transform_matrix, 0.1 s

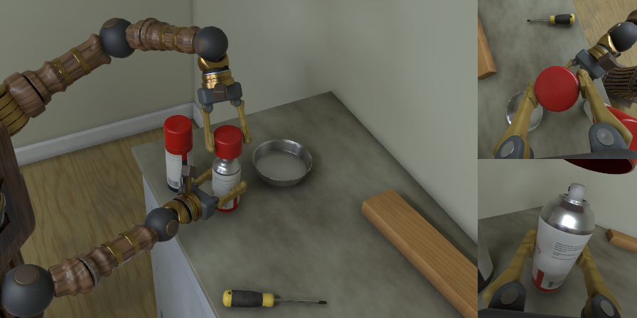R 556 332 78, 37 92 -10, 93 -37 0, 64. L 556 326 204, 36 -43 -82, -76 -64 0, 65. Camera 864 -582 1071, -21 69 -69, 94 33 4
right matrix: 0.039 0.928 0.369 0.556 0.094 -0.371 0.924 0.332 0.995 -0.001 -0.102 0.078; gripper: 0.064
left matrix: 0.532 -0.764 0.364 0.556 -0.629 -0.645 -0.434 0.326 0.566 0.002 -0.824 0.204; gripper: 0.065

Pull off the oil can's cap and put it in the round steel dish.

right matrix: 0.038 0.929 0.368 0.557 0.095 -0.370 0.924 0.332 0.995 0.000 -0.102 0.079; gripper: 0.052
left matrix: 0.532 -0.764 0.365 0.556 -0.630 -0.645 -0.433 0.326 0.566 0.001 -0.824 0.212; gripper: 0.052
